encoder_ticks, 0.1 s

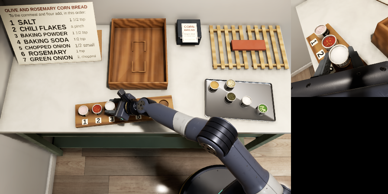R joints -17 61 61 64 18 104, 750 275 67, 63 48 -62, 61 -80 0, 44. Torso joints 512. Base. Camera 319 375 1202, 31 -21 -93, -57 -82 0
1855,2744,2739,2778,2249,3233,44,512,0,0,2048

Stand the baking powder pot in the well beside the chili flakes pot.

1855,2755,2738,2810,2245,3200,34,512,0,0,2048
